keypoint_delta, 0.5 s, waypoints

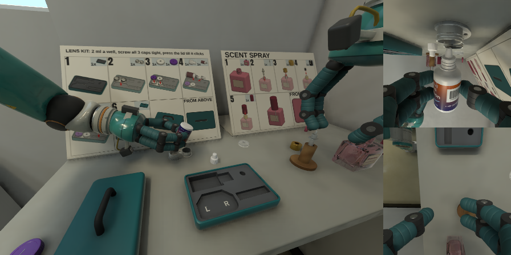R 228 86 181, 0 100 -1, -30 1 95, 32, tips 0 -25 145, 12 24 147, -12 24 147. L -28 151 272, 96 27 11, -11 0 99, 26, tips 0 21 145, 12 -21 146, -12 -21 146. Base. Head -14 26. Camera 216, 0 44 90, 100 0 0

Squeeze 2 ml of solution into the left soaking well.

R500500500501500496499500504t500499500i500500500m500500500 L500500500502500486498500514t500488496i500510497m500510497 E500499
